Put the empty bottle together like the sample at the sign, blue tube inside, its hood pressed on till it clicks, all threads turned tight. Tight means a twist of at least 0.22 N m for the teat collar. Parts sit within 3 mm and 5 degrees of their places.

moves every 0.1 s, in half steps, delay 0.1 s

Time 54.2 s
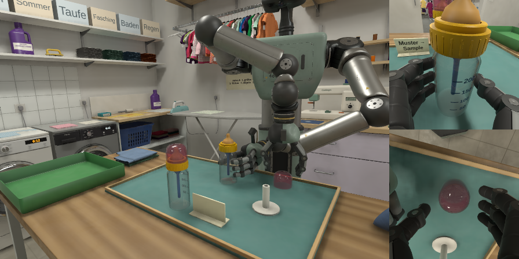C511 R564575424500600500594500465072t500455645i523544647m500544646r477544646e512461458 L524574435416517449448500586053t500536645i523466646m500465646r477466647e647534439

R502526502
R502520502
R502516502
hold
hold
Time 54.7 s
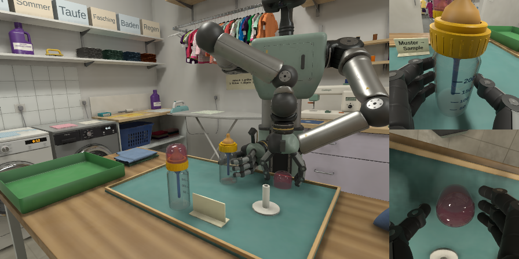C511 R564582424500600500594500465072t500455645i523544647m500544646r477544646e513467457 L524574435416517449448500586053t500536645i523466646m500465646r477466647e647534439

hold
Rt500503500i500497500m500496500r500496500
Rt500506500i500493500m500493500r500493500
Rt500510500i500490500m500490500r500490500
Rt500512500i500488500m500489500r500489500
Rt500512500i500488500m500488500r500488500
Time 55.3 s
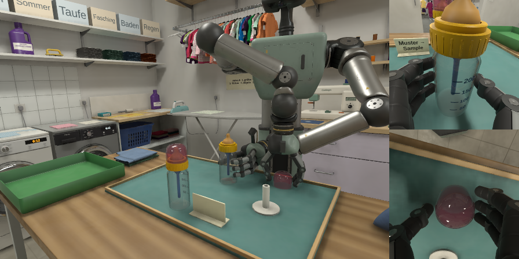C511 R564582424500600500594500465058t500461645i523537647m500537647r477536647e513467457 L524574435416517449448500586053t500536645i523466646m500465646r477466647e647534439

Rt500505500i500493500m500497500r500493500
Rt500503499i500501500r500501500
Rt500506498i500502499m500495499r500502499
Rt500509497i500500499m500493498r500500499
Rt500509498
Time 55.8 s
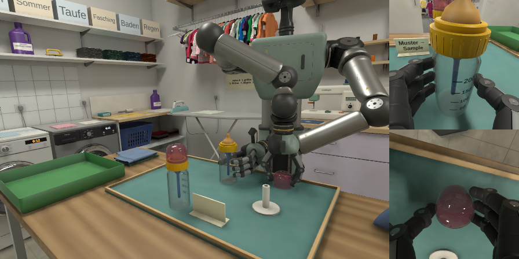C511 R564582424500600500594500465053t500465645i523531646m500536647r477530646e513467457 L524574435416517449448500586053t500536645i523466646m500465646r477466647e647534439

R500490502t500510498i500496499m500489498r500496499
R500476502i500495500m500487499r500496500
R500456502e499470506
R500438504t500510499e495456511
R495422505m500488498e486450518
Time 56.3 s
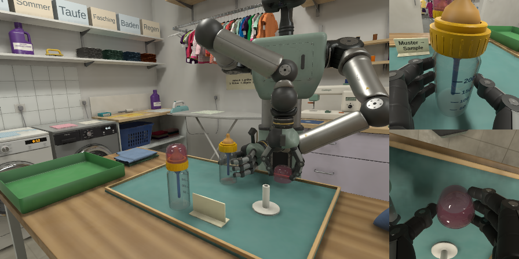C511 R564576424500600500594500465050t500467644i523528646m500535647r477528646e512463458 L524574435416517449448500586053t500536645i523466646m500465646r477466647e647534439

R487408506e479444526
R477402509e472440533
R464402512e463442542
R450412516e456448549
R437422518500500500500e451456554
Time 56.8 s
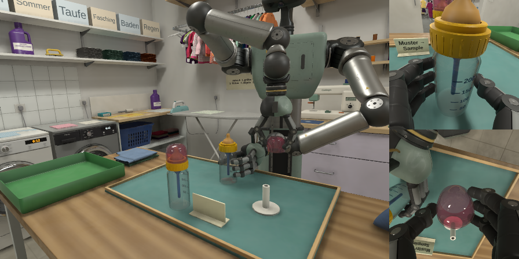C511 R558551426500600500594500465050t500467645i523528646m500535647r477528646e505448466 L524574435416517449448500586053t500536645i523466646m500465646r477466647e647533439

R423432523e442464561
R414446526e440476563
R410458527e444484564
R408464525e444490566
R414478524e453498557
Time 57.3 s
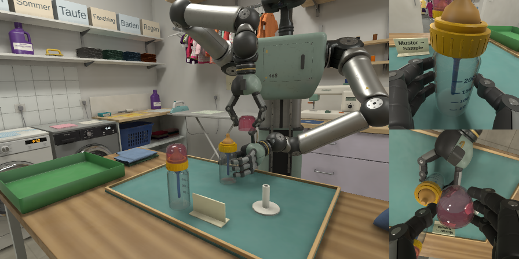C511 R535536432500600500594500465050t500467645i523528646m500535647r477528646e490439483 L524574435416517449448500586053t500536645i523466646m500465646r477466647e647534439

R431496520e463506542
R456506515e477508523
R483504506
hold
hold
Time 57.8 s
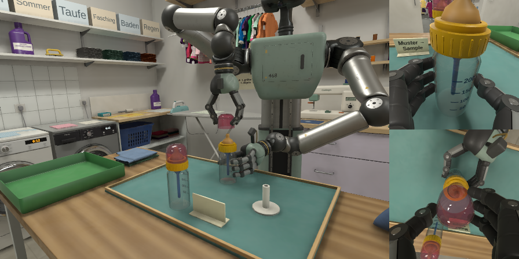C511 R521535436500600500594500465050t500467645i523528646m500535647r477528646e481439494 L524574435416518449448500586053t500536645i523466646m500465646r477466647e647533439

hold
hold
hold
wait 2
R506518499t500518495i500493498m500485497r500494499
R506536497498500500500t500528490i500488496m500479495r500489497
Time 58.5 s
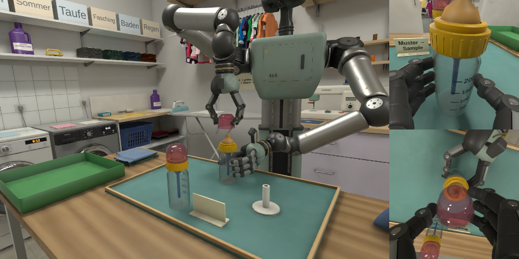C511 R522535436500600500594500465050t500467645i523528646m500535647r477528646e481439494 L524574435416517449448500586053t500536645i523466646m500465646r477466647e647533439

R504540499t500530489i500487496m500478494r500488496
R502536500t500531489i500486496m500476494r500487496
R502530500t500530489
R504526502m500475494r500487497
R502520502
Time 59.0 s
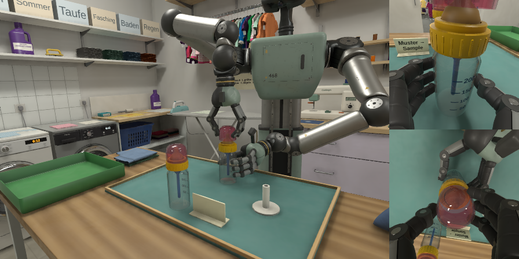C511 R522546435500600499594500465049t500468644i523527646m500535647r477526646e480445490 L524574435416518449448500586053t500536645i523466646m500465646r477466647e647533439

R502516502
R502512500
R504512500e507500491
R504514502e505502493
R502520502
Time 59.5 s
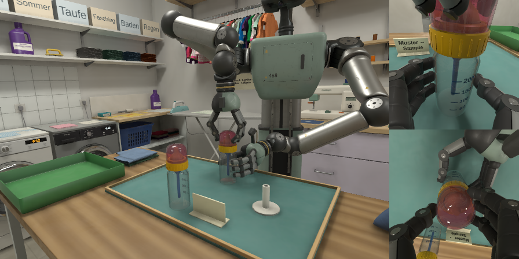C511 R522549435500600499594499465050t500468644i523527646m500535647r477526646e480446489 L524574435416518449448500586052t500535645i523466646m500466646r477466647e647533439

R502526502
R502530502t500532489m500478496
R502530502
R502528502
R500520504
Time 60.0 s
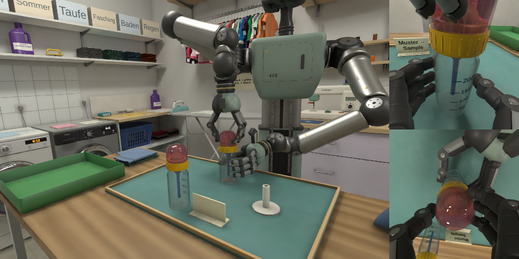C511 R522550435500600498594499465050t500467644i523526645m500535646r477526645e480447489 L524574435416517449448500585051t500535645i523466646m500466646r477466647e647533439

R500510504
R501504504
R501498504
R501494504
R502492502
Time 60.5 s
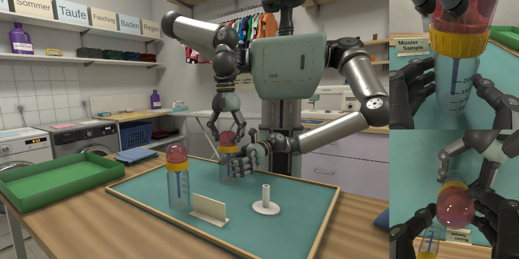C511 R522549435501600499594499465050t500467644i523527645m500536647r477526646e480447489 L524574435416518449448500586051t500535645i523467646m500466646r477466647e647534439

R502492502
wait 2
Lm500518496r500517496
Rt500524493i500489498m500482497r500489498 Lt500476494i500513498m500514498r500513498
R502498502500502502500t500508498i500496499m500494499r500496499 Lt500492499i500505500m500505500r500505500
R502500502500504500500t500499500i500500499m500501500r500501500 Lt500499500i500501500m500501500r500500501
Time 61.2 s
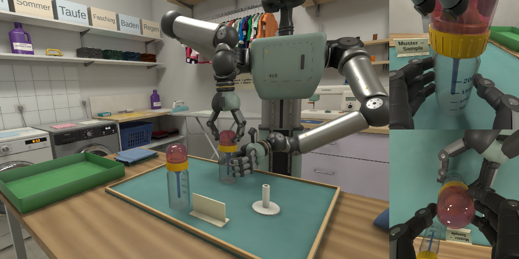C511 R522549435500600499594499465051t500467644i523528646m500536647r477527646e480446489 L524573435416517449448500586053t500535645i523466646m500465646r477465647e647533438

R504500502502504500500i500501500 Lt500500499i500500499m500500499r500500499
R504500500502504500500 Lt500500499r500500499
Rt500500499i500501500m500501500r500501500 Li500499500m500499500r500499500
Rt500498500i500503500m500503500r500503500 Lt500501500i500498500m500498500r500497500
Rt500493500i500510500m500507500r500510500 Lt500506500i500493500m500493500r500493500
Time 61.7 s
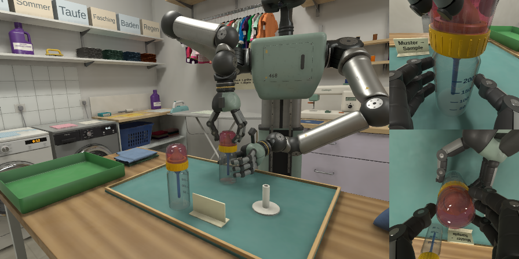C511 R522549435500600500593499462056t500465644i523530646m500538647r477529646e480447489 L524574435416517449448500586058t500538645i523464646m500463646r477463647e647534439

R502496502t500489500i500515500m500509499r500516499 L504498502t500511500i500490500m500491500r500491500
R502482502t500488500i500515500m500510499r500516500 L511496507t500513500i500489500m500489501r500490500
R504464502t500488500i500513500m500510499r500513500 L524494515t500512500i500489500m500488501r500489500
R504442502r500508501 L537490523t500511500i500489500m500488500r500489500
R503428504m500504500e508462519 L549488530m500493500e527500497
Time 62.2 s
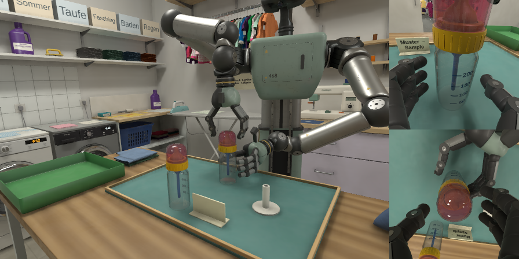C511 R522544435501600500593499462081t500452645i523547646m500550646r477547646e480445490 L527573437416518449448500586084t500551645i523451646m500449647r477450647e649534439

R504414502m500501500r500502500e511456522 L560486536e532500498
R502410502m500499500e511458522 L564486538e547514510
R502418502m500498500e512464518 L562488536e558526521
R504432502e516462516 L554488533e557528525
R504460502e515474508 L532492518e536518517
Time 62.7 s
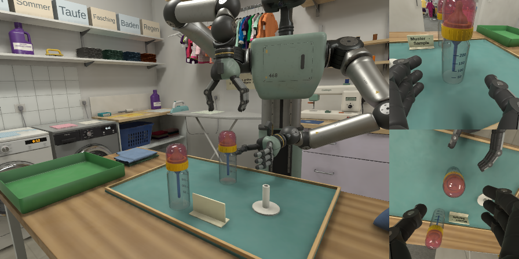C511 R522522435501600500592499462085t500449645i523550646m500552646r477550647e482434496 L543570446416518449448500586095t500557645i523445646m500444647r477445647e660537441

L511498507
hold
hold
hold
hold
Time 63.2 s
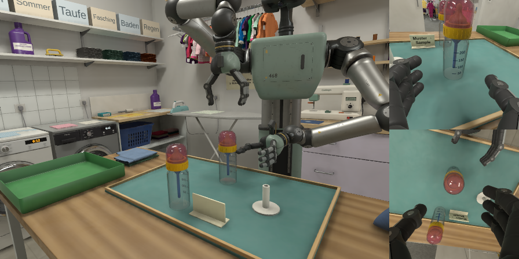C511 R522519435500600500592500462085t500449645i523550646m500551646r477550647e484431498 L545569448416517449448500586095t500557645i523445646m500444647r477445647e664540443

hold
R504496502 L504498502
hold
hold
hold
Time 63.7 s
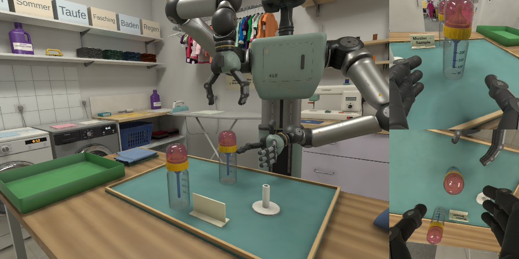C511 R522519435500600500592500462085t500449645i523550646m500551646r477550647e484431498 L546569448416517449448500586095t500557645i523445646m500444647r477445647e664540443

hold
hold
hold
hold
hold
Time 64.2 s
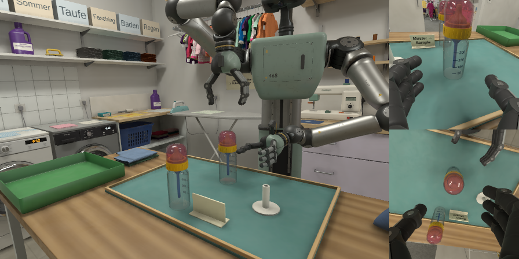C511 R522519435500600500592500462085t500449645i523550646m500551646r477550647e484431498 L546569448416517449448500586095t500557645i523445646m500444647r477445647e664540443

done
